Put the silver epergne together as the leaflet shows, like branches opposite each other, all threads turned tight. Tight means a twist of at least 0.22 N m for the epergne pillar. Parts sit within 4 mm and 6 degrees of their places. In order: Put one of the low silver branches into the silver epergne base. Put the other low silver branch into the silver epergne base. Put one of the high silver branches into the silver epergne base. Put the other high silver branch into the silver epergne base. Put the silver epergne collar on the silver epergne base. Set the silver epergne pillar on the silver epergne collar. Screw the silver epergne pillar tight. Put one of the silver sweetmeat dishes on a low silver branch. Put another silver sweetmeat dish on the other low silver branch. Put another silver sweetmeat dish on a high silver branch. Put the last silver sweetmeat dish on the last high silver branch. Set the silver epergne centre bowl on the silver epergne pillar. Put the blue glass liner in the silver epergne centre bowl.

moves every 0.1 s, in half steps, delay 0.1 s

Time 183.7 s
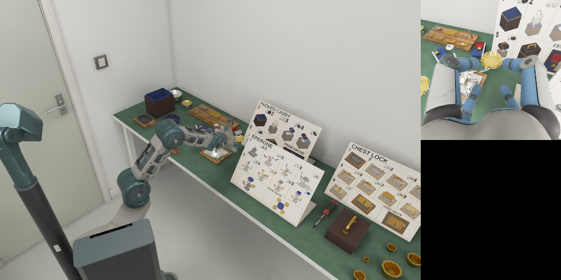C538 R530757573535556575546560434081t500449658i549500658m500549658r451500658e461686487

R436440468496494496500
R416448479494490494500
R402456487492486490500
R390458493490484488500
R386460495490484488500
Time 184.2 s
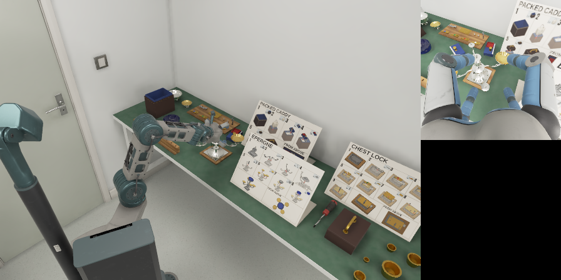C538 R509743566532557575556553436095t500443658i557500657m500557658r443500657e441674479

R386462493490484488500
R386460493490484490500
R386460493492484488500
R386460495492484488500
R392464495492486490500
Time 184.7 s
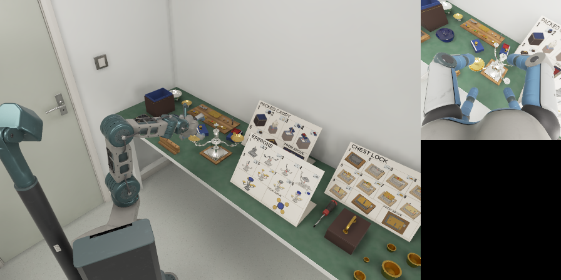C538 R478732565528560575570541441095t500443658i557500657m500557658r443500657e416669470

R402466495492486490500
R426474497494488492500
R450482498496492496500
R476492500
hold
